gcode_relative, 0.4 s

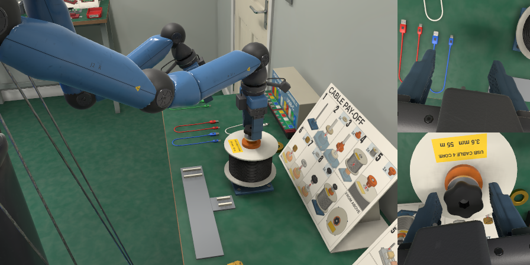R 595 95 997, 0 0 -100, -11 99 0, 62. L 494 308 1019, 42 0 -91, 0 -100 0, 70. Base. Camera 325 -858 1630, 10 83 -54, 99 -14 -4

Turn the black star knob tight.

T1 G91 G1 X0.2 Y0.1 Z-0.5 A0.0 B0.0 C0.2 S57.5
